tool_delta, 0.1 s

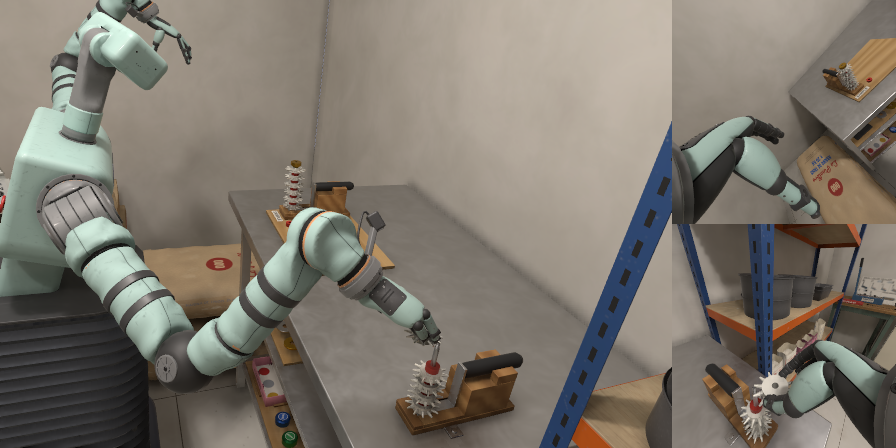R 173 428 582, 52 76 39, 60 0 -80, 17, tips 13 18 104, 12 59 105, 6 37 54. L -444 245 1481, 0 100 0, -92 0 -38, 81, tips 13 10 103, 18 -89 104, 3 -89 105. Base. Camera 619, 5 43 90, 99 -11 0

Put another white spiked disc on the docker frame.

R498504499499500501485t500507499i501494499m500500501 L500500500 B500500500
